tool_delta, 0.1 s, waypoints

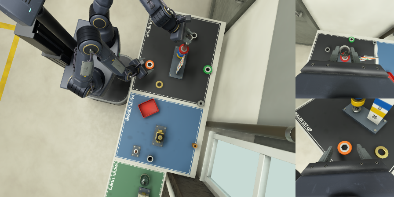R -1 1196 325, 56 71 42, 60 0 -80, 78. L 213 964 407, 69 71 -12, -17 0 -99, 34. Base. Camera 1252, 0 100 9, 100 0 0

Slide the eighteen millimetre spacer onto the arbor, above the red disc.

R499499508502500499500 L497507502500500500495 B500500500
